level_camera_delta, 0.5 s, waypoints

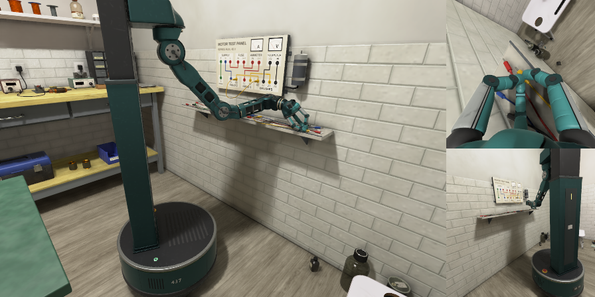R 403 314 1066, 57 65 -49, -50 76 42, 0, tips 0 -1 146, 11 6 151, -9 5 151. Base. Camera 1133, 0 37 93, 100 -1 0

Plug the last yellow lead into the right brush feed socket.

R501500498506501507521t500482506i506504501m492504502 B500500500
